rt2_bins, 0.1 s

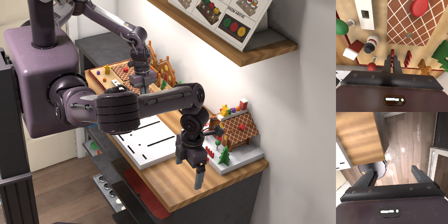R 363 -400 192, 0 0 -100, 0 -100 0, 110. L 504 215 33, 3 -25 -97, 100 9 1, 5. Base. Camera -205 -1249 1169, 40 70 -59, 89 -45 6

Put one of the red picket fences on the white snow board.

0 128 128 128 128 128 128 0 128 128 132 128 128 128 254 128 128 128
